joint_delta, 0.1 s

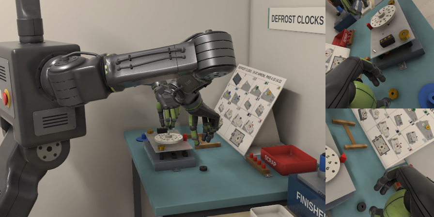R joints 106 44 -121 118 -130 53 -99, 484 -139 104, 1 1 -100, 98 21 1, 30, tips 15 24 124, 24 69 125, 6 70 125, -10 40 63, -21 39 58. L joints 65 26 -49 48 90 -90 -82, 577 194 59, 1 0 -100, 11 99 0, 31, tips 15 -24 124, 24 -70 125, 6 -70 125, -10 -40 66, -22 -39 60. Torso joints 438. Base. Camera -305 -1091 514, 54 80 -24, 82 -57 -3

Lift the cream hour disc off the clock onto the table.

R515426530507531572581499t500501500i500500500m500500501r500500501l500500501 L501499500497500500499499t500500500i500499500m500500500r500500500l501499499 B500500500
